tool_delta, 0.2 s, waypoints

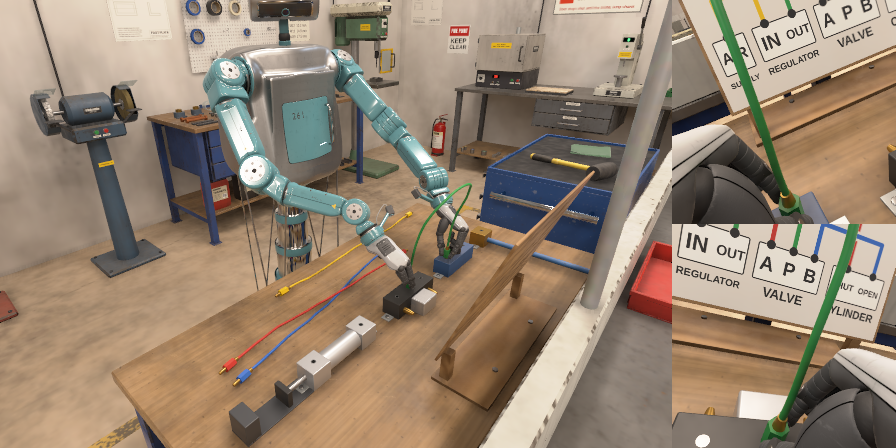R 171 594 876, 40 91 10, 37 -6 -93, 0, tips 17 38 122, 16 61 126, 7 45 63. L 304 591 1016, -24 92 -30, -76 1 65, 1, tips 20 -36 123, 16 -59 126, 7 -45 63. Base. Camera 653, -1 44 90, 100 2 0

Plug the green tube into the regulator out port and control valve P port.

R490496516502498501499t504537479i509458475m500500500 L500500501498499499499t500496499i501505499m500501500 B500500500
